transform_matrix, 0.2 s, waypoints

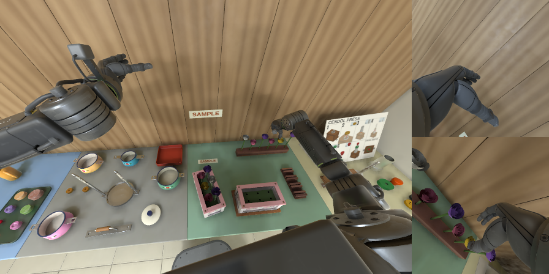R 536 -525 180, -7 -28 -96, 99 -13 -3, 47, tips 13 10 105, 20 69 106, 5 69 105, -8 33 55, -18 33 50. L 540 62 591, 67 -74 -4, -74 -67 1, 81, tips 13 10 103, 18 -89 104, 3 -90 105, -11 -90 102, -24 -88 86. Base. Camera 131 -21 725, 65 -16 -75, -25 -97 0
right matrix: 0.113 0.991 -0.069 0.536 0.952 -0.128 -0.279 -0.525 -0.285 -0.034 -0.958 0.180; gripper: 0.047; thumb: 0.013 0.010 0.105; index: 0.020 0.069 0.106; middle: 0.005 0.069 0.105; ring: -0.008 0.033 0.055; little: -0.018 0.033 0.050
left matrix: 0.029 -0.739 0.674 0.540 -0.023 -0.674 -0.738 0.062 0.999 0.006 -0.036 0.591; gripper: 0.081; thumb: 0.013 0.010 0.103; index: 0.018 -0.089 0.104; middle: 0.003 -0.090 0.105; ring: -0.011 -0.090 0.102; little: -0.024 -0.088 0.086
base: 0.000 0.000 0.000

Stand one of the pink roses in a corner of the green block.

right matrix: 0.142 0.986 -0.087 0.540 0.948 -0.161 -0.276 -0.525 -0.286 -0.043 -0.957 0.150; index: 0.020 0.070 0.106
left matrix: 0.027 -0.739 0.673 0.539 -0.022 -0.674 -0.739 0.062 0.999 0.005 -0.034 0.591
